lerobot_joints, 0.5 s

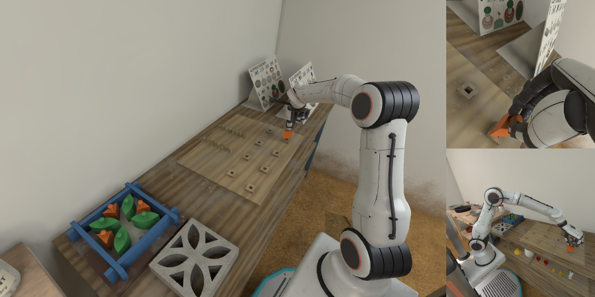R joints 42 24 93 -48 37 48, 548 -510 115, 1 -7 -100, 32 -94 7, 6, tips 22 53 176, 33 79 178, 9 81 178, -14 57 89, -30 57 80. Torso joints 418. Base. Camera 165 440 736, 52 -58 -63, -74 -67 1
{"j1.pos": 41.5, "j2.pos": 23.6, "j3.pos": 93.2, "j4.pos": -48.2, "j5.pos": 37.3, "j6.pos": 47.5, "grip.pos": 5, "thumb_x.pos": 21.6, "thumb_y.pos": 52.5, "thumb_z.pos": 176.3, "index_x.pos": 33.5, "index_y.pos": 79.5, "index_z.pos": 177.8, "middle_x.pos": 9.3, "middle_y.pos": 81.0, "middle_z.pos": 178.0, "ring_x.pos": -13.8, "ring_y.pos": 56.9, "ring_z.pos": 88.9, "little_x.pos": -29.8, "little_y.pos": 56.5, "little_z.pos": 79.8, "t1.pos": 418.2, "forward.pos": 0.0, "left.pos": 0.0, "turn_left.pos": 0.0}

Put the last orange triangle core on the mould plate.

{"j1.pos": 38.7, "j2.pos": 11.6, "j3.pos": 97.5, "j4.pos": -30.9, "j5.pos": 39.6, "j6.pos": 18.9, "grip.pos": 0, "thumb_x.pos": 22.5, "thumb_y.pos": 63.1, "thumb_z.pos": 172.8, "index_x.pos": 32.5, "index_y.pos": 73.6, "index_z.pos": 175.7, "middle_x.pos": 8.4, "middle_y.pos": 75.3, "middle_z.pos": 175.3, "ring_x.pos": -14.2, "ring_y.pos": 58.4, "ring_z.pos": 81.2, "little_x.pos": -30.0, "little_y.pos": 58.6, "little_z.pos": 73.7, "t1.pos": 418.1, "forward.pos": 0.0, "left.pos": 0.0, "turn_left.pos": 0.0}
